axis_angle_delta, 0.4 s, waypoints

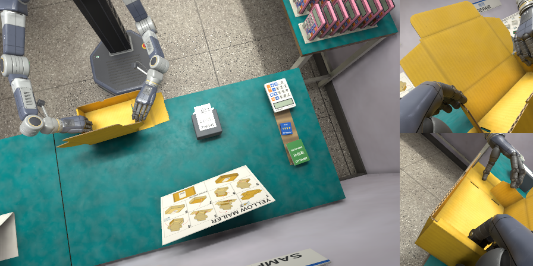R 616 -129 810, 0 0 -100, -5 100 0, 3, tips 17 37 123, 23 55 125, 5 56 124, -12 56 120, -28 78 109. L 618 140 827, 44 -44 -78, -68 40 -61, 88, tips 12 3 124, 21 -100 125, 3 -100 126, -12 -100 122, -28 -100 105. Base. Camera 1005 338 1937, -19 4 -98, 25 97 0

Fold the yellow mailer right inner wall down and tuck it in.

right position: 0.0 0.0 -1.4; rotation: 0.97 0.14 0.18 0.1; gripper: 0.0; thumb: 0.1 2.8 -1.3; index: -0.4 -2.1 -1.0; middle: 0.0 -1.0 -0.5; ring: 0.0 -0.1 -0.1; little: 0.0 -0.3 0.0
left position: 0.0 -0.5 -1.5; rotation: -0.87 0.10 -0.48 1.1; gripper: 9.6; thumb: 0.4 1.5 -0.4; index: -0.1 0.3 0.1; middle: 0.1 -0.1 0.0; ring: 0.0 0.0 0.0; little: 0.0 0.0 0.0
base: 0.0 0.0 0.1
